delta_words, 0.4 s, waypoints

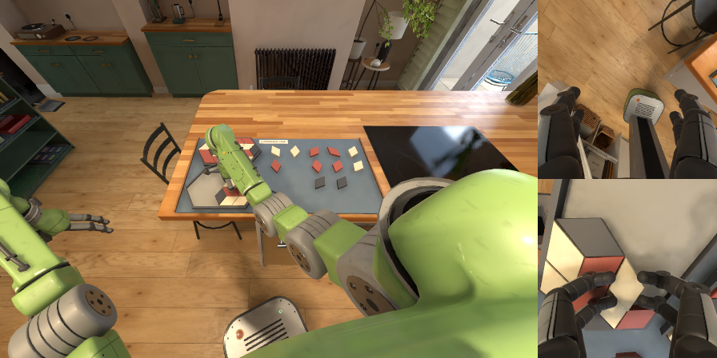R -157 679 493, 0 100 0, -48 0 87, 25, tips 19 -21 130, 18 20 131, -18 20 131, -18 -22 131. L -543 557 196, 0 100 0, 75 0 67, 126, tips 18 74 147, 18 -74 147, -18 -74 147, -18 74 147. Base. Head -25 53. Camera 710, 0 80 61, 100 0 0

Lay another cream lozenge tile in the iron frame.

R up 1 close 1t500499500i500501500m500501500r500499500 L right 0 B500500500
